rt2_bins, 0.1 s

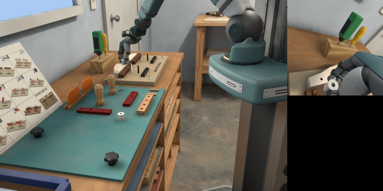R 392 -517 906, 17 4 -98, 27 -96 1, 16, tips 15 29 124, 24 60 125, 7 61 125. Base. Camera 612 814 1284, -21 -90 -39, -97 24 -3

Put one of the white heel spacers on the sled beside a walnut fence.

0 114 124 126 128 129 122 251 128 128 128 128 128 128 128 128 128 128 128 128
